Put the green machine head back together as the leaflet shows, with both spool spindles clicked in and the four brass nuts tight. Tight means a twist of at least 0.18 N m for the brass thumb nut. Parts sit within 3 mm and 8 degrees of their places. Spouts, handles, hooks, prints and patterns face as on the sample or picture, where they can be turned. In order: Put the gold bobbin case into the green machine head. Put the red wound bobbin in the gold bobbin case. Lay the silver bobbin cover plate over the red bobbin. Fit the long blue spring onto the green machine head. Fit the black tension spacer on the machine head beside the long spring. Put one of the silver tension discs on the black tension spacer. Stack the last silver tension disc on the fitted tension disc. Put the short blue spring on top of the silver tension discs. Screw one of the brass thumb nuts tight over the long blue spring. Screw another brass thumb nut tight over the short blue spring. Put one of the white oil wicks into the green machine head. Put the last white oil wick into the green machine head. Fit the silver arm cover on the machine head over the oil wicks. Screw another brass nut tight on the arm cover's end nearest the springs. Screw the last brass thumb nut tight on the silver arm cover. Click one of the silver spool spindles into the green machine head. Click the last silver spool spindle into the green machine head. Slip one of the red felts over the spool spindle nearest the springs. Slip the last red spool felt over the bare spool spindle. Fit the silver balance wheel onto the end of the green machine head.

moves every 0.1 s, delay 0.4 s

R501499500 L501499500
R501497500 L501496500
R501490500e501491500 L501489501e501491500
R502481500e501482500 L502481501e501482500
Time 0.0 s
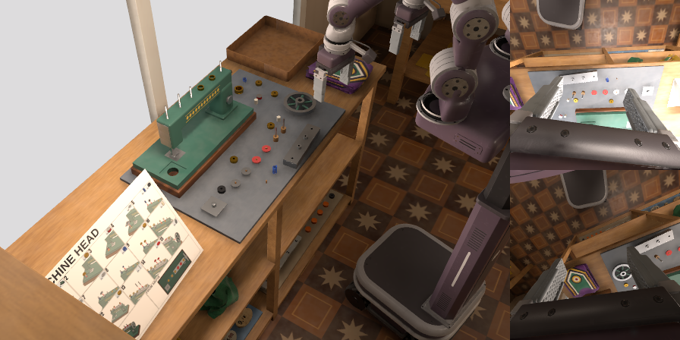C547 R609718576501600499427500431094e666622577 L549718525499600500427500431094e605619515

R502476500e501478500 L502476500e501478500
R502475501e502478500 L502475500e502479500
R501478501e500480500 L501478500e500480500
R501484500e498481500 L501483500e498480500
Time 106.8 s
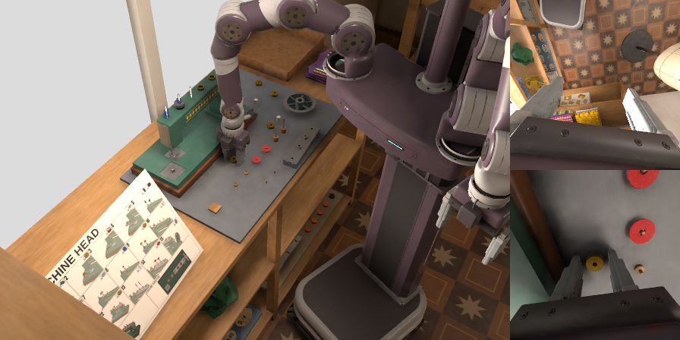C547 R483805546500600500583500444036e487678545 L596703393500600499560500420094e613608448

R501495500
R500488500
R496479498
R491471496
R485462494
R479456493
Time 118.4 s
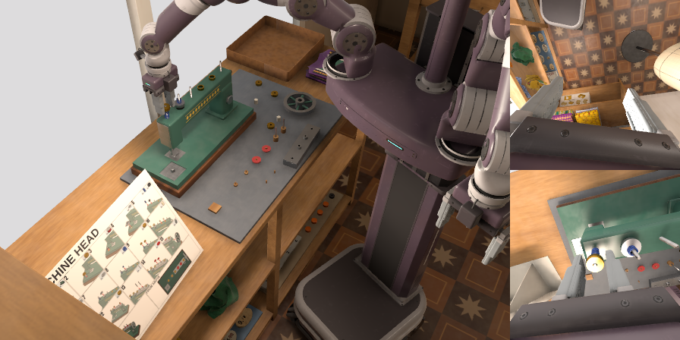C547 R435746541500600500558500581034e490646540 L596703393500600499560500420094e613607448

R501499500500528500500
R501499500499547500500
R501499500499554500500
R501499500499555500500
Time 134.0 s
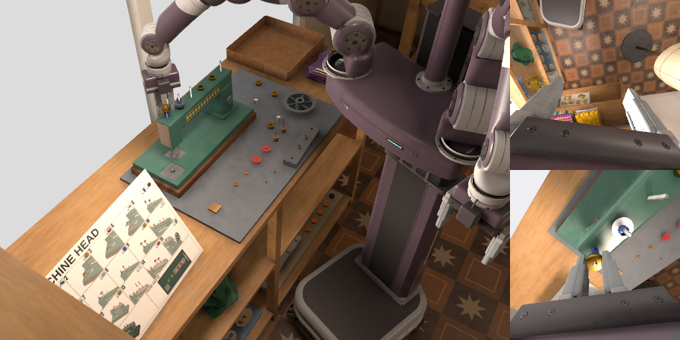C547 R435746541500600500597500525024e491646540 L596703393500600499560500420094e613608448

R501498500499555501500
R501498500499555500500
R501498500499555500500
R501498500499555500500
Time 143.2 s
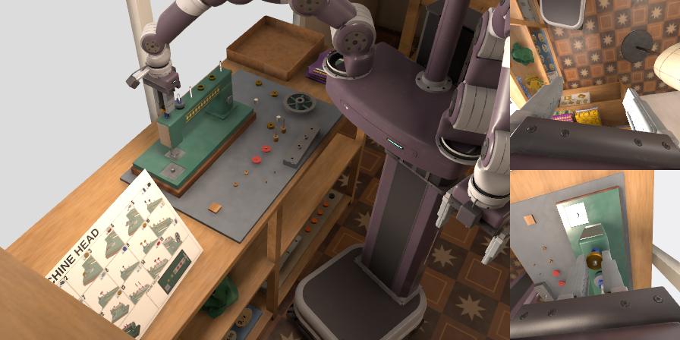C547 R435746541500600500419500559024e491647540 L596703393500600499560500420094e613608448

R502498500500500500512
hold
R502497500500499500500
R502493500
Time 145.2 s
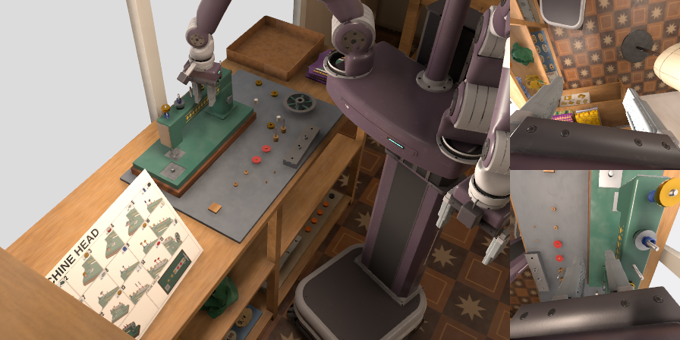C547 R465748550500600500405500531033e503632545 L596703393500600500560500420094e613608448

R526524519500482500500
R526524519500482500500
R526524520501482500500
R526524520501482500500
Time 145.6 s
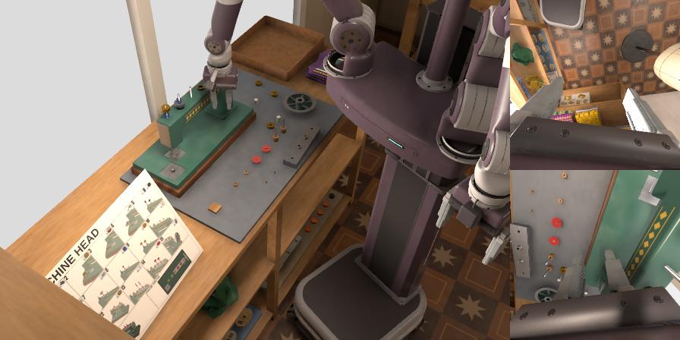C547 R475758558500600500400500508033e502637552 L596703393500600500560500420094e613608448

R526524520501482500500
R527524519500483500500
R526524519500483500500e504521526
R525524520500482500500e508523527
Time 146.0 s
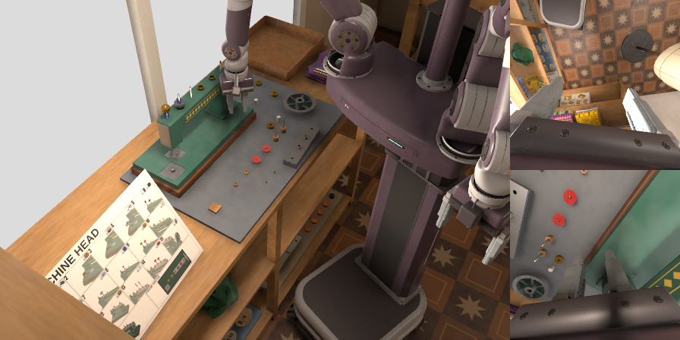C547 R488771567500600500403500477033e502644560 L596703393500600500560500420094e613608448

R524523520501482500500e509523526
R524522520501482500500e512523525 Le500499500
R523522519501483500500
R520519515501486500500
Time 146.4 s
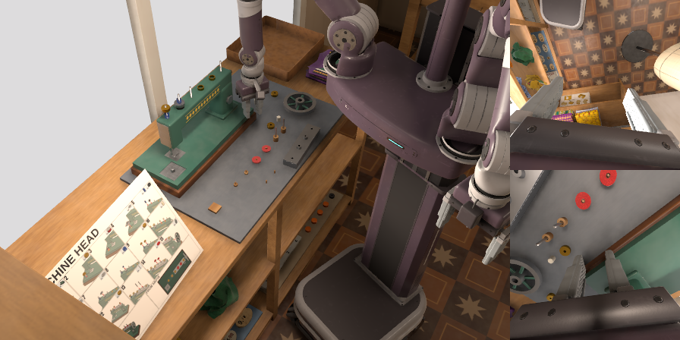C547 R498781575500600499410500455033e503654572 L596703393500600500560500420094e613608448

R515514511501490500500
R510508507501493500500
R506504504501496500500
R502502502
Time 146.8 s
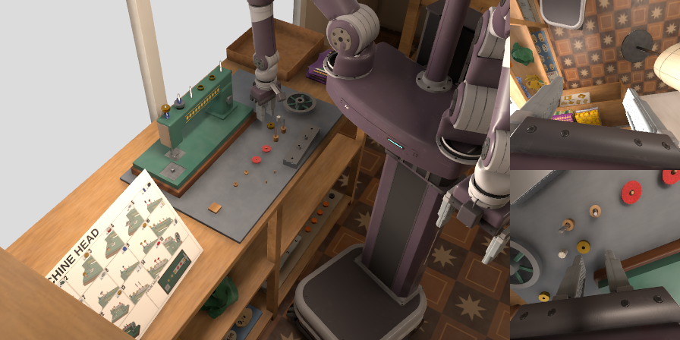C547 R510792584500600499428500431033e508664583 L596703393500600499560500420094e613608449

R501500500500500500500
hold
hold
R500504498
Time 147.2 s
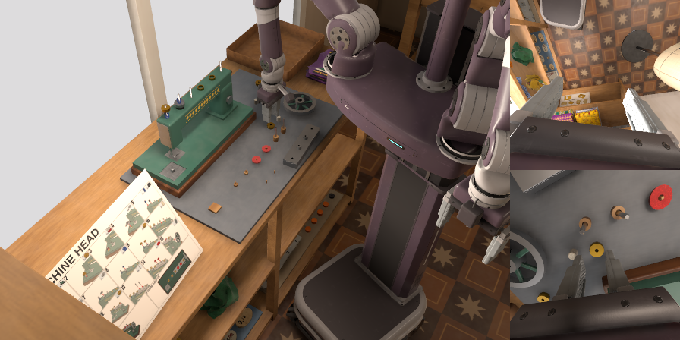C547 R514796587500600500434500425033e512669588 L596703393500600499560500420094e613608449

R500509497
R500514496
R500517497
R501515498
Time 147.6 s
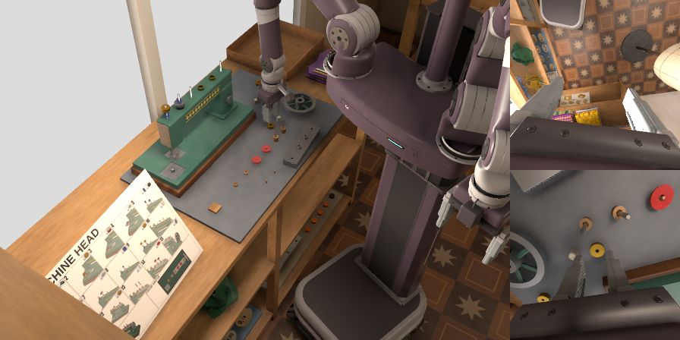C547 R514796587500600500434500425033e512669588 L596703393500600499560500420094e613608449

R500510499
R500504499
hold
R501499499500500500467
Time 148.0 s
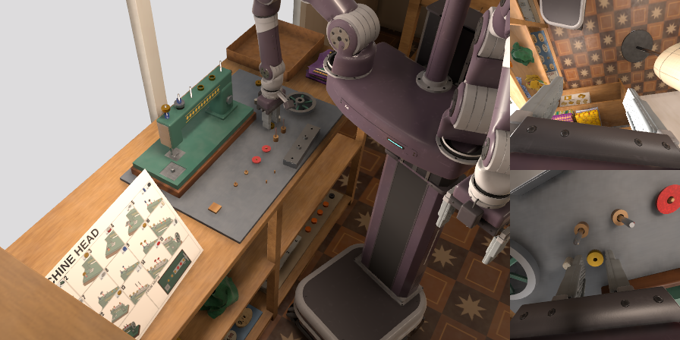C547 R514802586500600500434500425033e511675588 L596703393500600499560500420094e613608449

hold
hold
hold
hold
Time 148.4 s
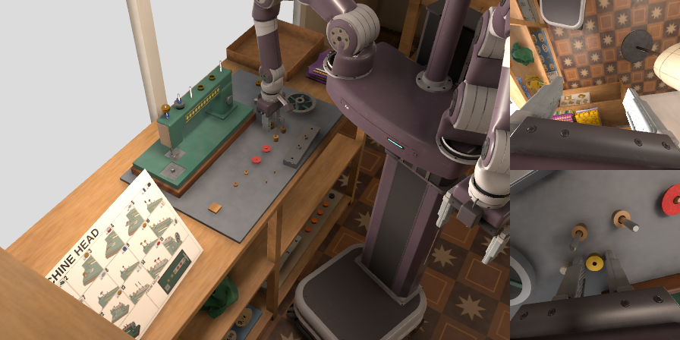C547 R513805585500600500434500425028e511678588 L596703393500600499560500420094e613608449

hold
hold
hold
R499500500
R499501500
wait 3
R499496500
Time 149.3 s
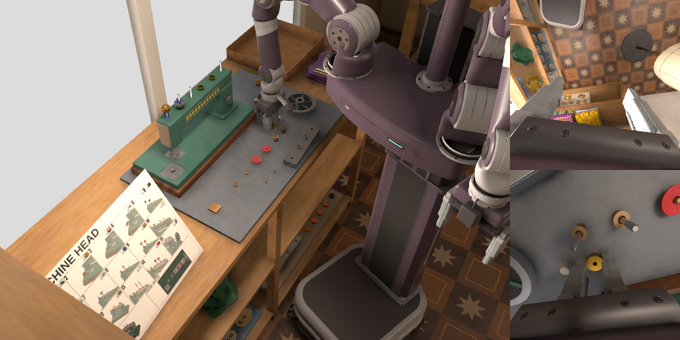C547 R513805585501600500434500425025e511678588 L596703393500600499560500420094e613608449

R499491499500499500500
R497484496500497500500
R492480494500494500500
R487477490500489500500
R482475486500485500500
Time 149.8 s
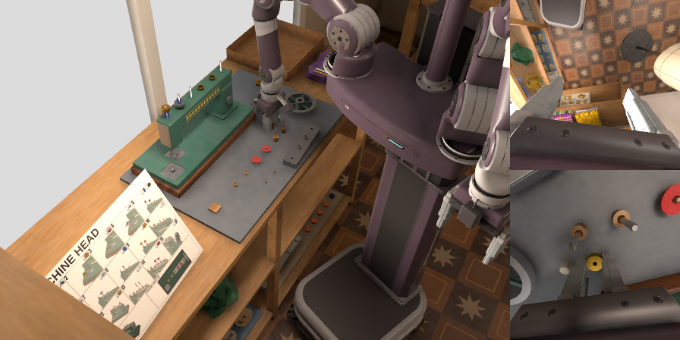C547 R513805585500600500434500425025e510677588 L596703393500600499560500420094e613608449

R479473485500484500500
R477472485500483500500
R477471484499482500500
R478471484499482500500
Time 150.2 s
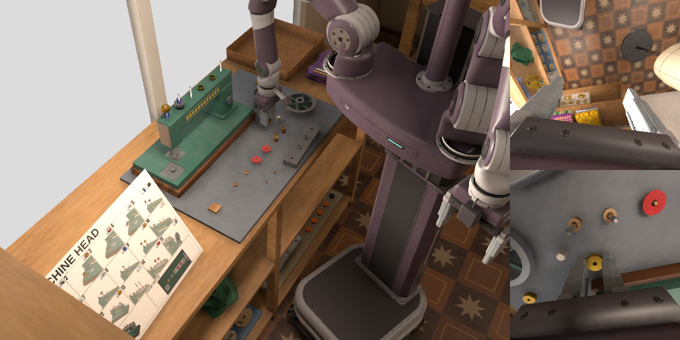C547 R510797583500600500442500419025e508669584 L596703393500600499560499420094e613608449

R478471485500482500500
R477471485500482500500
R478472484500482500500
R478472484500482500500
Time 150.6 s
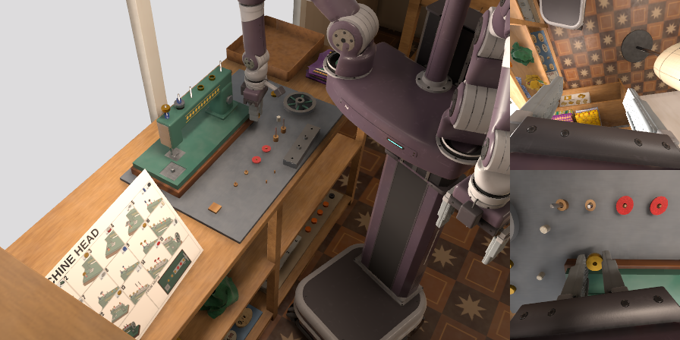C547 R499785576500600500465500406025e503657574 L596703393500600499560499420094e613608449

R477472484500482500500
R477471485500483500500
R478471485500483500500
R478471485499482500500
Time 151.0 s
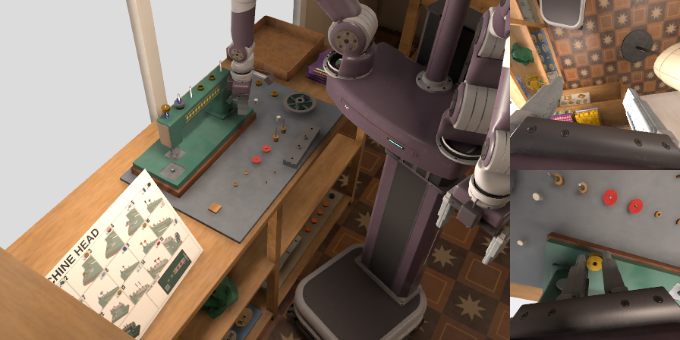C547 R491773571500600500489500401025e502646564 L596703393500600499560499420094e613608449

R478472485499482500500
R478472484500482500500
R478471485500483500500
R478471485500483500500
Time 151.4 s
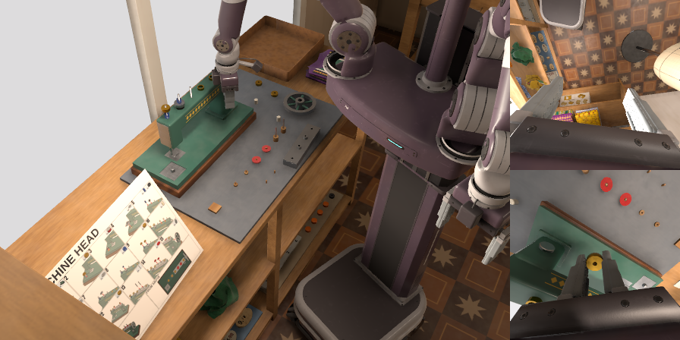C547 R479760563500600501519501402025e503637555 L596703393500600499560500420094e613608449

R476474486500482500500
R474478489500482500500
R471484492500483500500
R468489495500483500500
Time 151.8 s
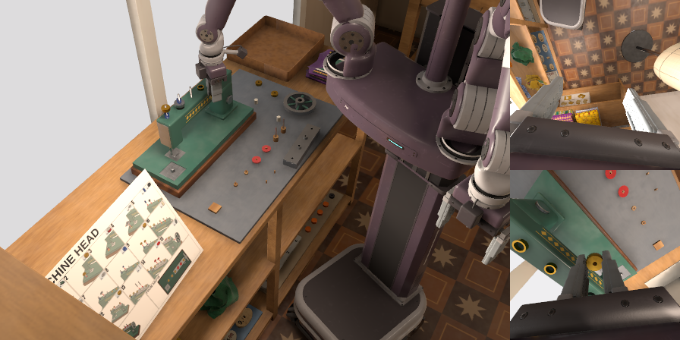C547 R469747556500600500545500411025e505630549 L596703393500600499560500420094e613608449

R468495497500484501500
R471498499500486501500
R478501500500490501500
R486504500500494501500
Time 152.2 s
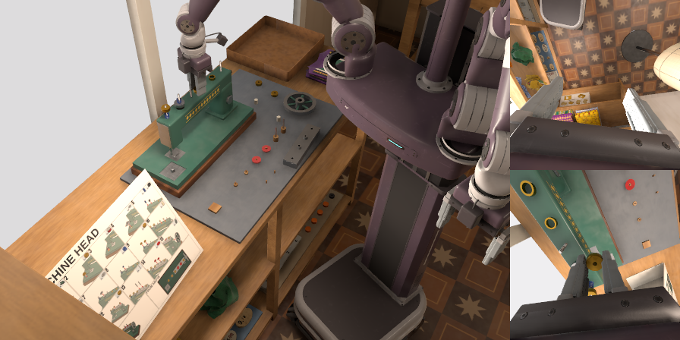C547 R457738551500600500568500426025e504629545 L596703393500600499560500420094e613608449

R494506500500497501500
R499507500
R501504500
R502501500500500500500
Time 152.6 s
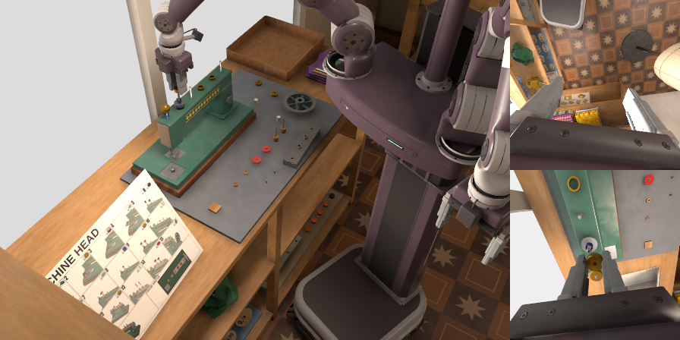C547 R444737551500600500582500442025e497635545 L596703393500600499560500420094e613608449

hold
hold
hold
hold
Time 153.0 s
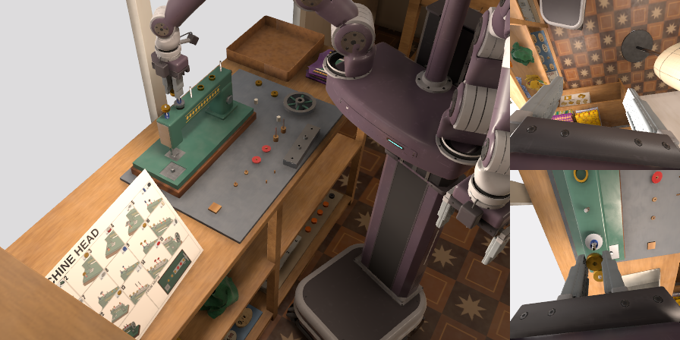C547 R441740550500600500583500445025e495638545 L596703393500600499560500420094e613608449

hold
R502498501
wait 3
R502499501
R503499502
R504499503
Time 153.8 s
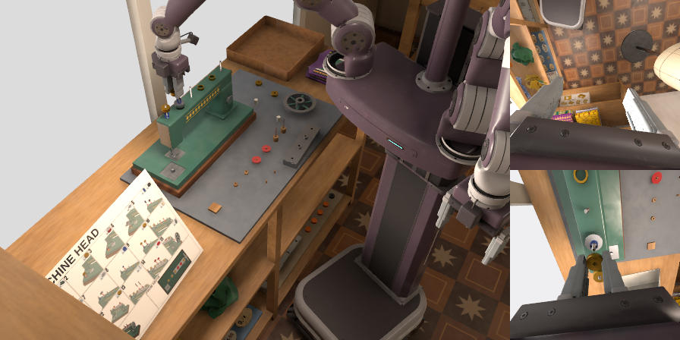C547 R442740551500600500583500445025e496638545 L596703393500600499560500420094e613608449

R504499503
R503499504
R503498504
R504499503
R504499503
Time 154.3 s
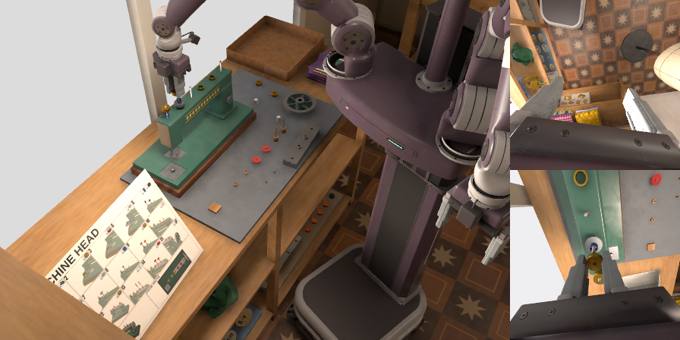C547 R443740552500600500583500445025e496638545 L596703393500600499560500420094e613608449

R503500502
R502501501
R501502500
R501503500
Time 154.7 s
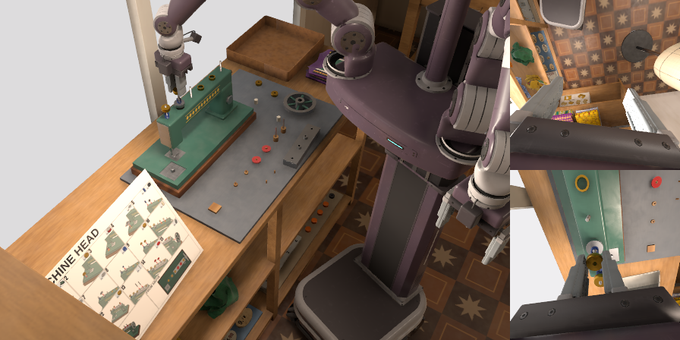C547 R443740553500600500583500445025e496638546 L596703393500600499560500420094e613608449

R501504500
R501504500
R502504500
R502504500
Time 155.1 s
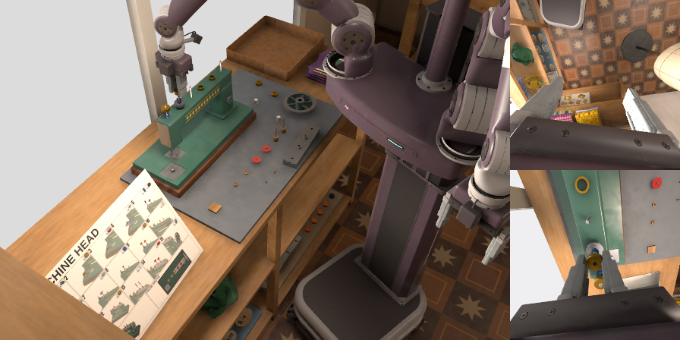C547 R444741553500600500583500445025e496638547 L596703393500600499560500420094e613608449

R501503500
R501503500
hold
hold
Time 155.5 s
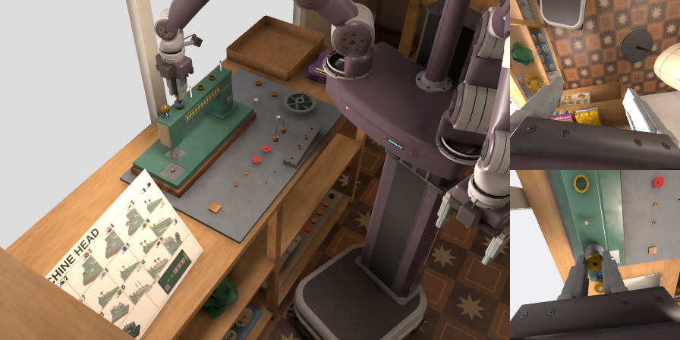C547 R444744553500600500583500445025e495639547 L596703393500600499560500420094e613608449

R502499500
hold
hold
R502499500500512500504
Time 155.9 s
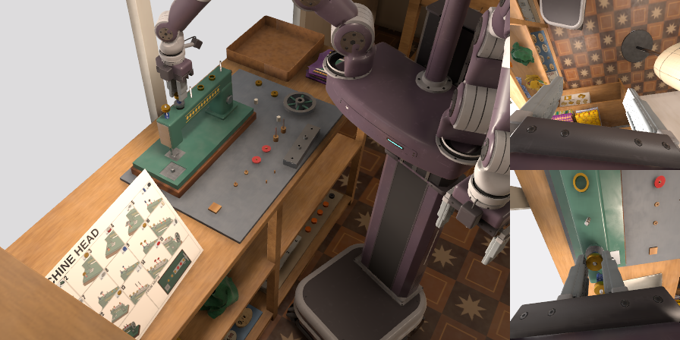C547 R444745553500600500583500445025e495640547 L596703393500600499560500420094e613608449

R502500500500533500500
R502500500499547501500
R502500500499552501500
R502500500499553500500
R502499500500552500500
R502500500500552500500
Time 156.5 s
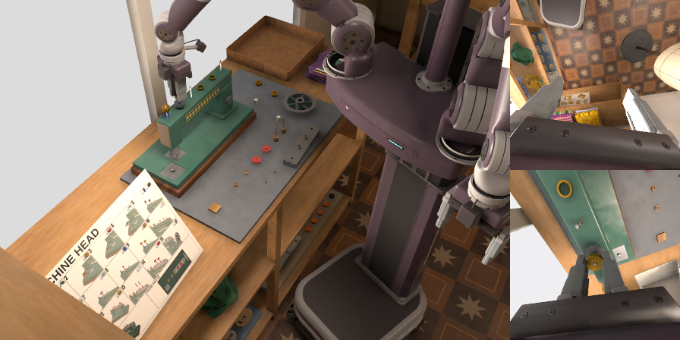C547 R443745553500600500561500421025e495640547 L596703393500600499560500420094e613608449

R502500500499553500500
R501499500499553501500
R501499500499552501500
R501500500499552501504
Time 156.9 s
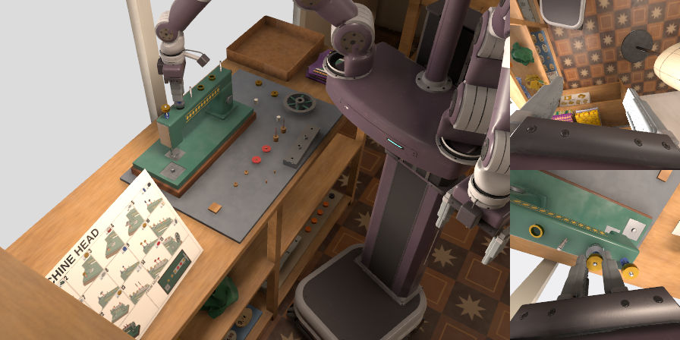C547 R444745553500600500486500401024e495640547 L596703393500600499560500420094e613608449

R501500500499553501500
R501500500499553501500
R502500501499552501500
R502499501499552501500
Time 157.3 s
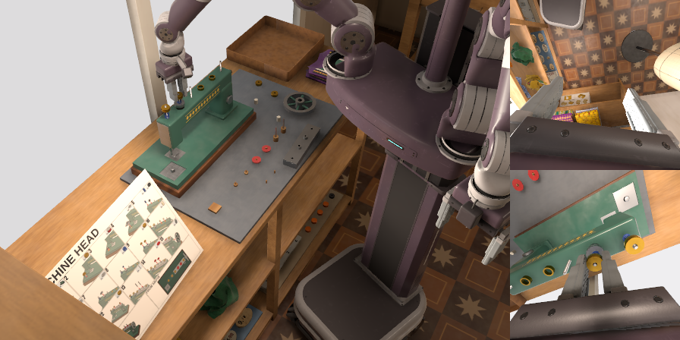C547 R444745553500600500425500434024e495641547 L596703393500600499560500420094e613608449

R502500501499553501500
R502500501500553501500
R502500500500553501500
R502499500500553501500
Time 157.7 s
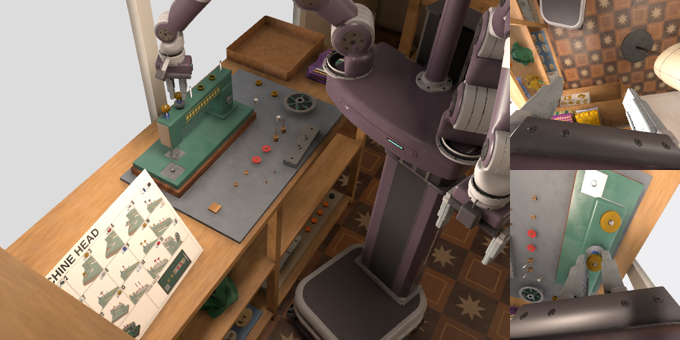C547 R444745553500600500402500517024e495641547 L596703393500600500560500420094e613608449

R502500500500553501500
R502500500500540501500
R502500500500519501500
hold
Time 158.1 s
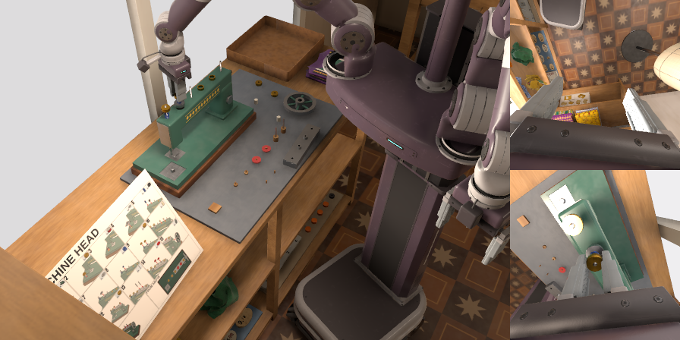C547 R443745553500600500445500583024e495641547 L596703393500600499560500420094e613608449

hold
R502500500500499500510
hold
hold
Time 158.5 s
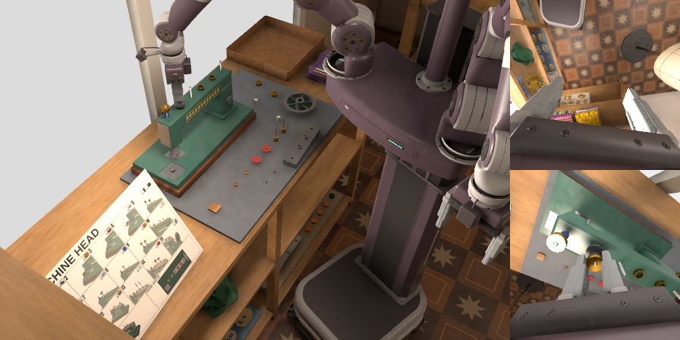C547 R443745553500600500488500599024e495641547 L596703393500600499560500420094e613608449

hold
R501498500500496500500
R501498500500477500500
R502499500500456500500
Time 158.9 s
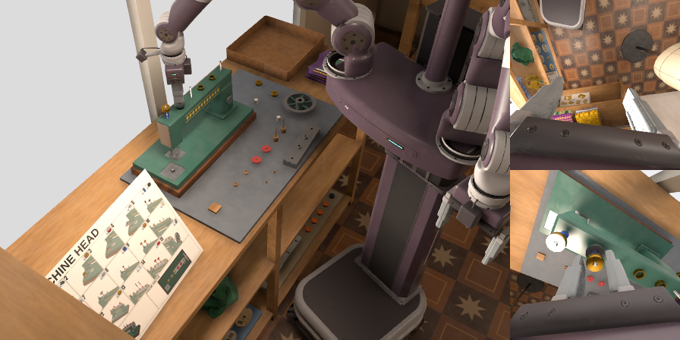C547 R444746553500600500488500599034e495641547 L596703393500600499560500420094e613608449

R502499501500447500500
R501499501501446500500
R501499500501445500500
R501499500500445500500
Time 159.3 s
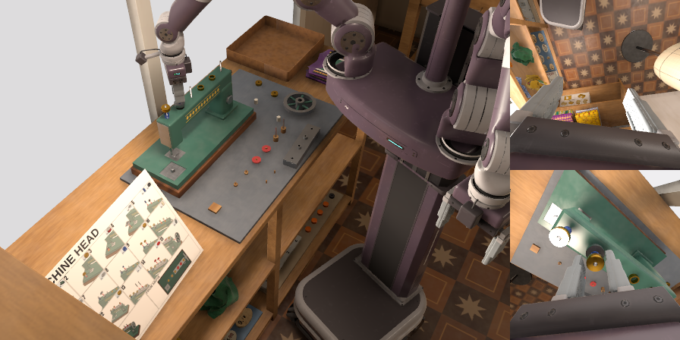C547 R444745553500600500464500593034e495641547 L596703393500600499560500420094e613608449

R501499500500445500500
R502499500501445500500
R502498500501446499500
R501498500500446499500
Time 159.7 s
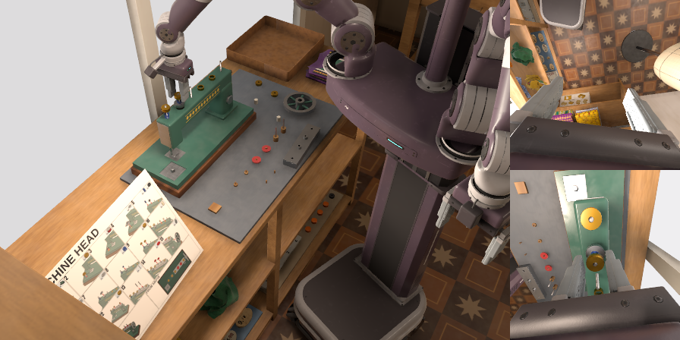C547 R444745553500600500407500537034e495641547 L596703393500600499560500420094e613608449

R501499500500445500500
R501499500500445500500
R501499500501445500500
R501499500501445500500
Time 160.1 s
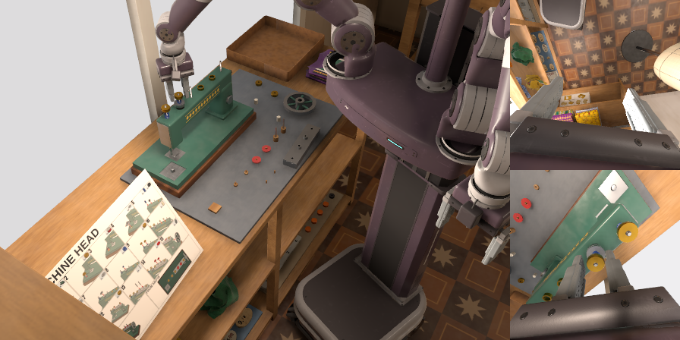C547 R444745553500600500410500456034e495641547 L596703393500600499560500420094e613608449

R502499500501445500500
R502499501500445500500
R501498501500445499500
R501498500501446500500
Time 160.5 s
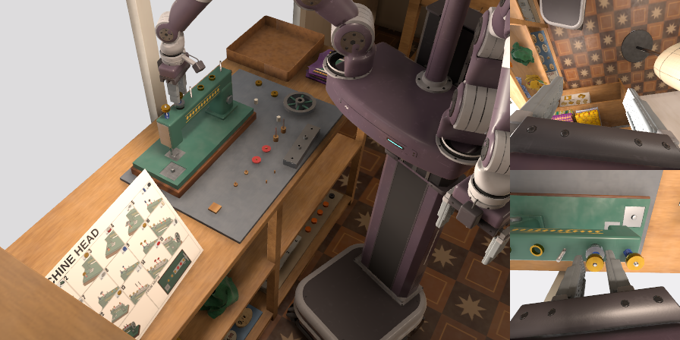C547 R444745553500600500463500407034e495641547 L596703393500600499560500420094e613608449

R501499500501446500500
R501499500501445500500
R501499500501445500500
R502499500500445500500
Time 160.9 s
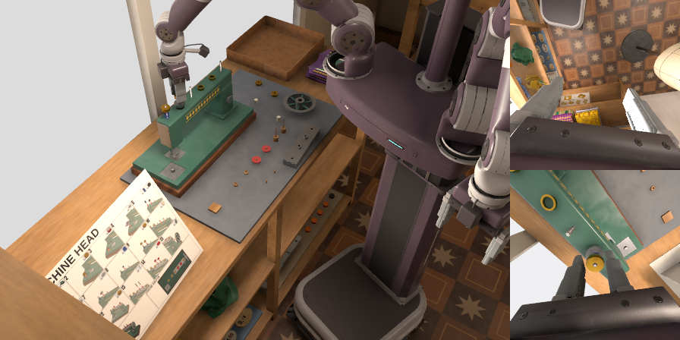C547 R444745553500600500554500416034e495641547 L596703393500600499560500420094e613608449

R502499500500445500500
R501499500501446500500
R501499500501446500500
R501499500500449500500
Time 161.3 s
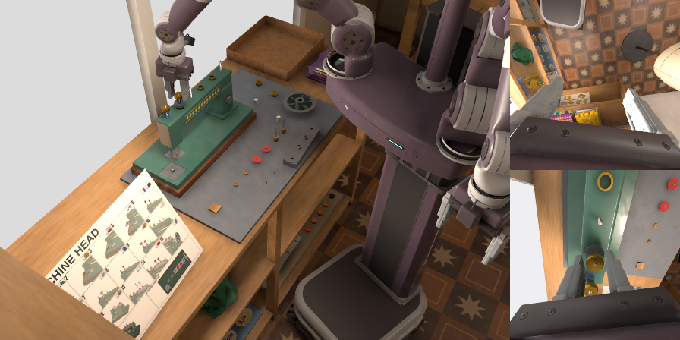C547 R444745553500600500599500484034e495641547 L596703393500600499560500420094e613608449

R501499500500468500500
hold
hold
R502498500500500500477
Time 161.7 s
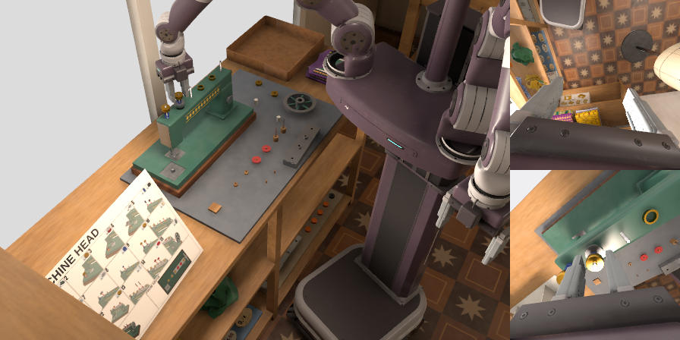C547 R444746553500600500579500561034e495641547 L596703393500600499560500420094e613608449

hold
hold
hold
R501499500500504500495
